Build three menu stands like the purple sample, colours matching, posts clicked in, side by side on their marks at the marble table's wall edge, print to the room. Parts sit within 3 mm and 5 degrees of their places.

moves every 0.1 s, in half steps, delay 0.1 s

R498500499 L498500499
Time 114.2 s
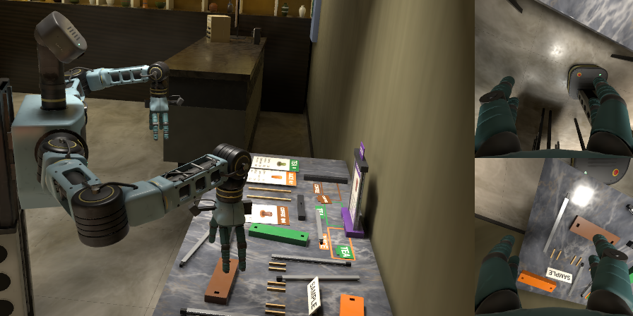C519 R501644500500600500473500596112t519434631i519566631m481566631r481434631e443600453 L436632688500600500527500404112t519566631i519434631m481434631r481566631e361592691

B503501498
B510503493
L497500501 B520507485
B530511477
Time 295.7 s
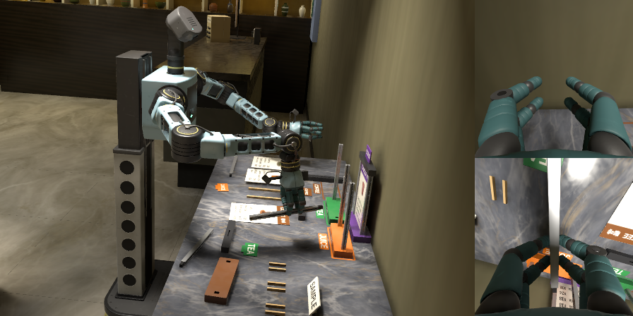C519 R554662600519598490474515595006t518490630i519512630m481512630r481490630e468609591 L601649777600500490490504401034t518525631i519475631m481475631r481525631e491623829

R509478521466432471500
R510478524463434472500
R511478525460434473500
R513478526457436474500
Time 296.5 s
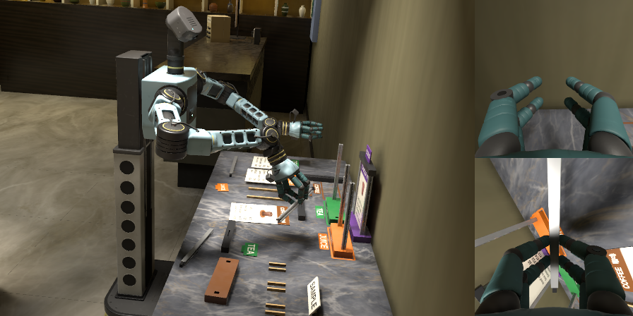C519 R559656607557579476433561542006t518490630i519512630m481512630r481490630e459607588 L601649777600500490490504401034t518525631i519475631m481475631r481525631e491623829

R522478535444444478500
R523478536441446478500
R527480538441448478500
R529482539440450480500
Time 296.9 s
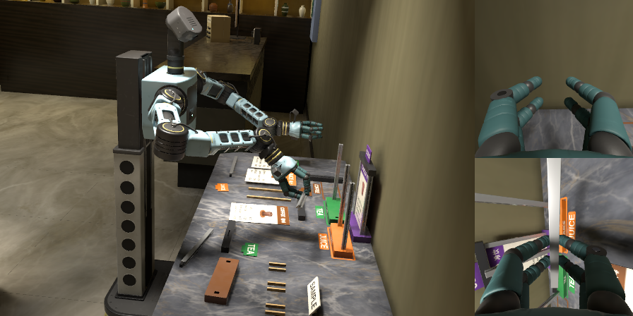C519 R564652612572564473434575501006t518490630i519512630m481512630r481490630e458608588 L601649777600500490490504401034t518525631i519475631m481475631r481525631e491623828

R532484541438452479500
R534484542437454478500
R537484544436456480500
R539486545434458479500e533516511
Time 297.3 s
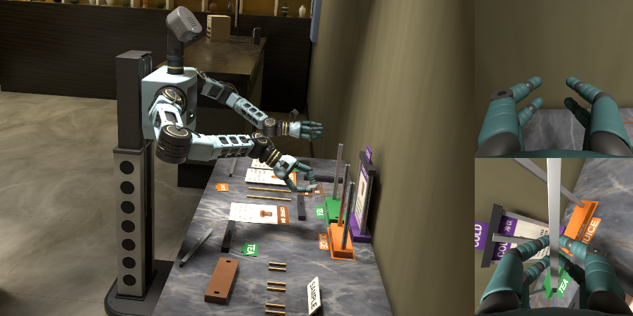C519 R570650619585546475447575459006t518490630i519512630m481512630r481490630e461611589 L601649777600500490490504401034t518525631i519475631m481475631r481525631e491623828

R543488545434460479500
R547490547432462478500
R551494547429464479500
R558500548429468479500
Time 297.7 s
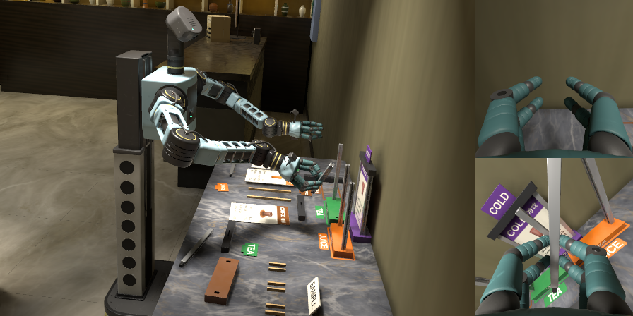C519 R577648626594528480467558425006t518490630i519512630m481512630r481490630e467614591 L601649777600500490490504401034t518525631i519475631m481475631r481525631e491623829

R564508550428470478500
R570524551427472479500
R575538551427476479500t500529482i500454457m500454455
R568552547435484482500
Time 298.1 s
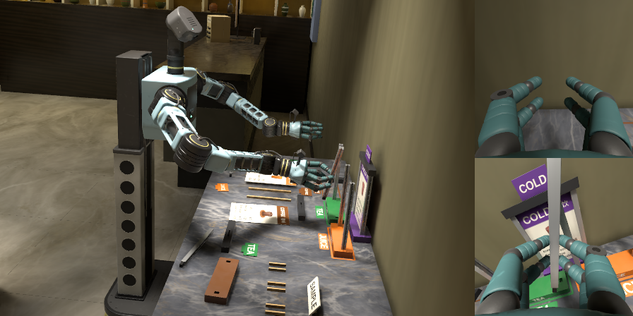C519 R589650634599511487485526405006t518490630i519512630m481512630r481490630e476620597 L601650777600500490490504401034t518525631i519475631m481475631r481525631e491623829

R556560539447490484500
R538554526463496488500
R521544516476500493500
R509528508
